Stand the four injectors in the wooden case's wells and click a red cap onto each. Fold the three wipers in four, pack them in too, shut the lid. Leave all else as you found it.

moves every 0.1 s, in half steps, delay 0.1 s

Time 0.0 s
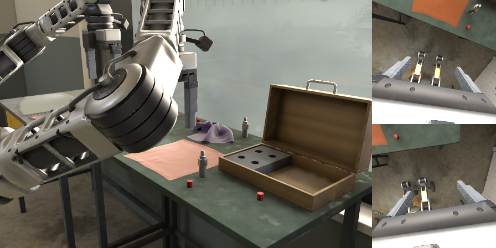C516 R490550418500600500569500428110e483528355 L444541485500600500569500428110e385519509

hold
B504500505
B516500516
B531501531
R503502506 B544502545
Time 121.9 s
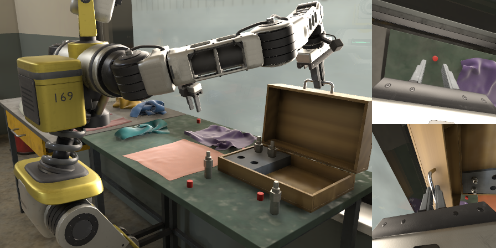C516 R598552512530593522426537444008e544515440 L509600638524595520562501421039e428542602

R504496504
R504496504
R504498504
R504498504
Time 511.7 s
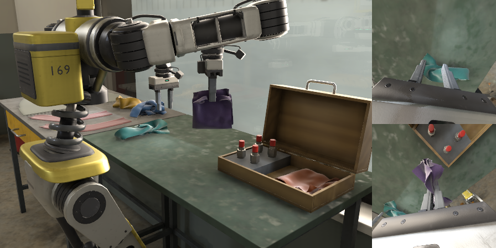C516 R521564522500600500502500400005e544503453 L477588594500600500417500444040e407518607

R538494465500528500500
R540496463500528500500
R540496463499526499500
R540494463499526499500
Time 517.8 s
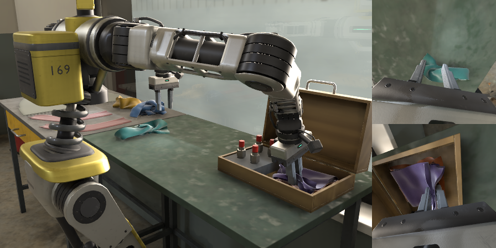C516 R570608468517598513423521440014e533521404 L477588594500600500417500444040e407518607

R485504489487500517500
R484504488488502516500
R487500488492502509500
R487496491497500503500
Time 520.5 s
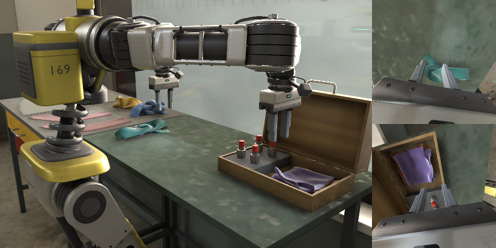C516 R559579474501600500420500439039e535514406 L477588594500600500417500444040e407518607

hold
R500500500500500500494
R495500506 L499500501500498500500
R485500519501502501500 L493500505500492500500
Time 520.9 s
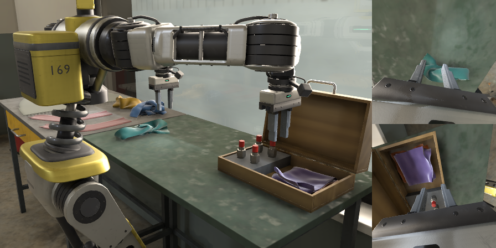C516 R558579474501600500420500439036e535514406 L477588594500600500417500444040e407518607

R472498536501504501500e512492522 L488500508500486500500
R460496552503506503500e518488536 L482498511500482500500
R449496564503506503500 L478498512500478500500
R442496572504508504505 L475498512500474500500
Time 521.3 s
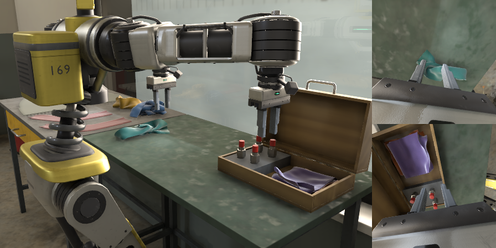C516 R550578485499600502418500443036e539513413 L473588597500600500426500433040e403518607

R438494576506508503503 L474498517500472500500
R439494577506508503500 L474500517500472500500
R439496577504508504500 L472500515500472500500
R441498579504510504500e517490576 L472500515500472500500
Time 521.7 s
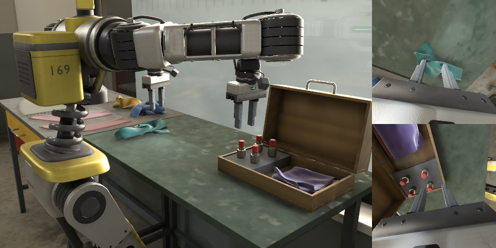C516 R537577502497600505415500448039e544512428 L467587600501600500442500419040e396518607

R442500580506510503500 L474498517499472501500
R444504581507510504500 L475498515499472501500
R447508584509510505504 L474498514500472500500
R449512584510510504500 L474500514500472500500
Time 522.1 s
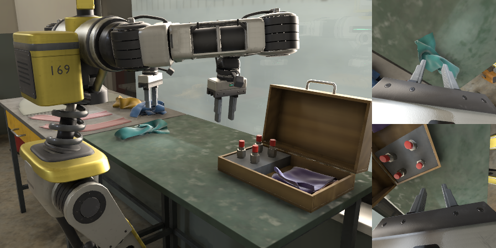C516 R525578520495599510411500455043e546512445 L462587603500600500460500408040e391518606

R449514584510510504497 L475500515500472500500
R451514585512510505500e490508575 L476502514501472501500
R452514587512510505500 L478504512501472501500
R452514587511510502500 L479504511500472500500
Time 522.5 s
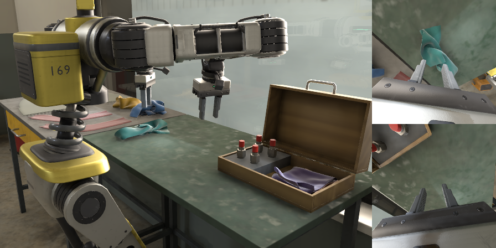C516 R514581539492598518408500462040e544514463 L456587606500600500481500402040e385519605

R451514585511510502500 L482506508500472500500e484494496
R451514585510510504500 L482508505500472500500
R454514585510510504500 L485508505500472500500
R454516585511510502500 L485510505500472500500
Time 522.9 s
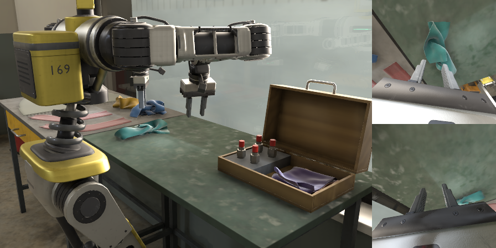C516 R502585560492596527405500470040e538518479 L452589608500600500505500400040e382518604

R454518585511510502500 L485510505500472500500
R452520584510510504500 L486510503500472500500
R452522584510510504500 L486508503500472500500
R452526581511508502500 L485510505500472500500
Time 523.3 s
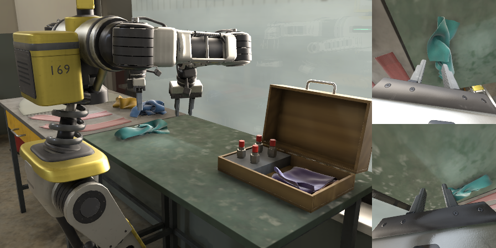C516 R493589576491594533403499477040e528524494 L449591609500600500524500403040e379519604

R453530580510508501500 L485510505500472500500
R453532580510508501500 L485510505500472500500
R456530574510508501500 L487508505499474499500
R464528562508508500500 L489508503499478499500
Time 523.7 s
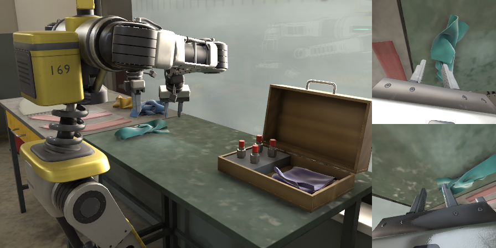C516 R482596594492591540402499483040e513530506 L446593610500600500544500410040e377519603

R474522549507506498500 L490506502500482500500
R483516536506504500500 L493504502501488501500
R491510522 L496502502500492500500
hold
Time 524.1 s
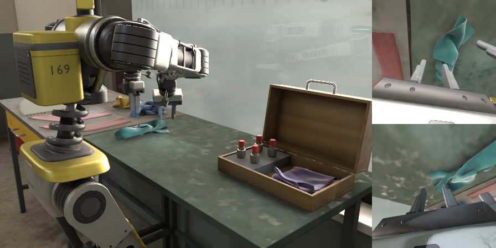C516 R478599602493590543401499486040e503534511 L445594610500600500553500415040e375519602

hold
L500500500
hold
hold
R500502500 L500502500499500499500
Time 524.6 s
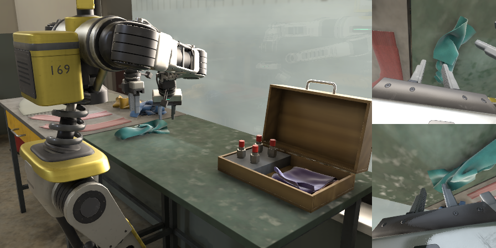C516 R478599602493590543401500486040e503534511 L444594610500600500553500415040e375519602

R500504503501500499500 L501504501496500499500
R499506501503498500500 L500506503493500496500
R499506501504498501503 L501506501491498495500
R500506500504498501500 L500508503490498493500
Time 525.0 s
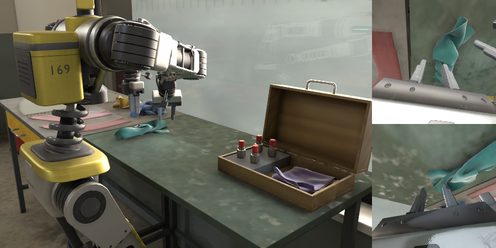C516 R478600602493589545401500485043e503534511 L444595611503600495554494416040e375520602

R499508501504498501495 L500508503490498493500
R500510503504498501500 L500510503488498492500
R500508503504498501500 L501510501488498492500
R500508503504498498500 L501508501488498492500
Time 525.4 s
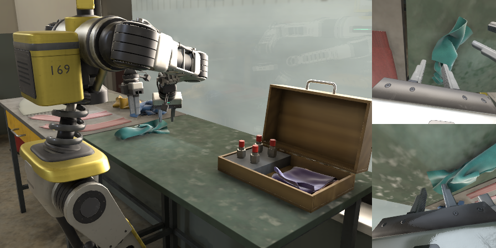C516 R478602603492587548401500484038e503536510 L445597611509599487554484418040e374520601

R499508501506498500500 L500508503488498492500
R499508501504498501500 L500510503488498492500
R500508500504498501503 L500508503490498493500
R499508501504498501500 L500508503490498493500
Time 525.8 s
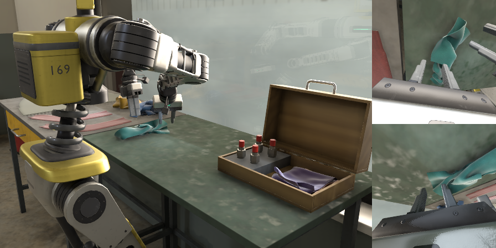C516 R477604603491586551402500482041e504537509 L445599612514597479554474420040e373521601

R499508501504498501494 L500508503488498492500
R500508503504498501500 L503508503488498492500
R500508503506498500500 L503508503490498490500
R501510501 L500508503488500492500
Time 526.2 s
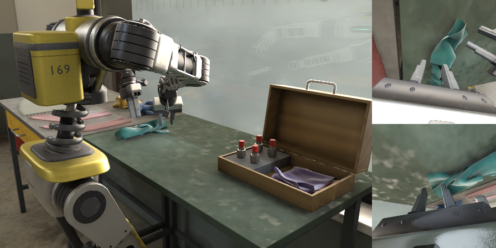C516 R477606604490584554402500480035e505539508 L445601613522593470553463424040e373522601

R499510501503498500500 L499508504490500493500
R499510501 L501510501490498493500
R500512500 L503510500490498493500
R500514500 L506518497493498493500
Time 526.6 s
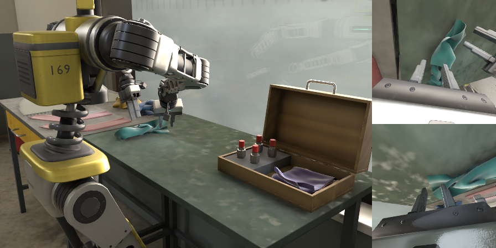C516 R477608604489583555402501480035e504540508 L445603613526589463552455427040e374523601

R500514500 L508526491
R500514500 L509530487
R500512500 L511530485e516502506
R499512501 L512522484
